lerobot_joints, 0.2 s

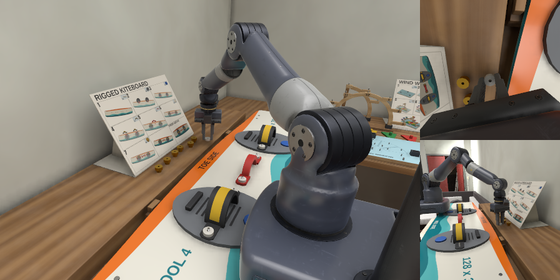R joints 44 71 46 0 63 24, 504 -434 32, 0 0 -100, -93 -37 0, 23. Torso joints 594. Base. Camera 83 482 477, 37 -83 -42, -91 -42 3
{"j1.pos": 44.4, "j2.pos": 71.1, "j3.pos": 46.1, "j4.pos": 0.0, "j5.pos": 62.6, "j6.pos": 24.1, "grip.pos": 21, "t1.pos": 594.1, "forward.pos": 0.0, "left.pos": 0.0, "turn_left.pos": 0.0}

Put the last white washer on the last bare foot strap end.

{"j1.pos": 48.3, "j2.pos": 72.2, "j3.pos": 41.1, "j4.pos": 0.0, "j5.pos": 66.7, "j6.pos": 20.7, "grip.pos": 1, "t1.pos": 594.0, "forward.pos": 0.0, "left.pos": 0.0, "turn_left.pos": 0.0}
